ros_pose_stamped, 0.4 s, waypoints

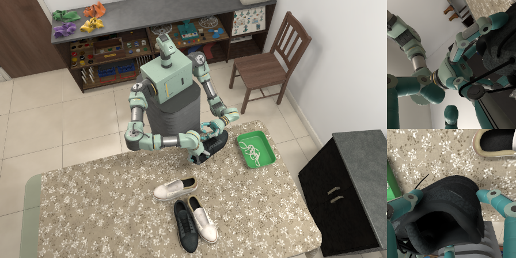R 511 -158 246, -1 21 -98, -85 -52 -10, 91, tips 0 -56 146, 45 24 147, -48 23 147. L 489 -106 352, 4 -100 3, 20 -2 -98, 10, tips 0 -1 146, 16 -9 109, -16 -10 109. Base. Camera 994 -568 1564, -41 32 -85, 64 77 -1
right_pose: {position: {x: 0.5106, y: -0.1582, z: 0.2462}, orientation: {x: -0.869, y: 0.484, z: 0.056, w: 0.089}}
right_gripper: {position: 0.0906}
right_thumb: {thumb_x: 0.0000, thumb_y: -0.0560, thumb_z: 0.1464}
right_index: {index_x: 0.0452, index_y: 0.0235, index_z: 0.1467}
right_middle: {middle_x: -0.0478, middle_y: 0.0227, middle_z: 0.1466}
left_pose: {position: {x: 0.4890, y: -0.1061, z: 0.3521}, orientation: {x: 0.053, y: 0.695, z: -0.712, w: 0.086}}
left_gripper: {position: 0.0098}
left_thumb: {thumb_x: 0.0000, thumb_y: -0.0013, thumb_z: 0.1461}
left_index: {index_x: 0.0162, index_y: -0.0093, index_z: 0.1087}
left_middle: {middle_x: -0.0161, middle_y: -0.0096, middle_z: 0.1087}
base: {forward: 0.0000, left: 0.0000, turn_left: 0.000}

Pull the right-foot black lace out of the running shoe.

right_pose: {position: {x: 0.5105, y: -0.1581, z: 0.2470}, orientation: {x: -0.869, y: 0.484, z: 0.056, w: 0.091}}
right_gripper: {position: 0.0754}
right_thumb: {thumb_x: -0.0010, thumb_y: -0.0289, thumb_z: 0.1425}
right_index: {index_x: 0.0233, index_y: 0.0082, index_z: 0.1424}
right_middle: {middle_x: -0.0176, middle_y: -0.0022, middle_z: 0.1368}
left_pose: {position: {x: 0.4888, y: -0.1062, z: 0.3521}, orientation: {x: 0.053, y: 0.695, z: -0.711, w: 0.086}}
left_gripper: {position: 0.0097}
left_thumb: {thumb_x: 0.0000, thumb_y: -0.0003, thumb_z: 0.1461}
left_index: {index_x: 0.0157, index_y: -0.0091, index_z: 0.1090}
left_middle: {middle_x: -0.0161, middle_y: -0.0097, middle_z: 0.1087}
base: {forward: 0.0000, left: -0.0001, turn_left: 0.000}
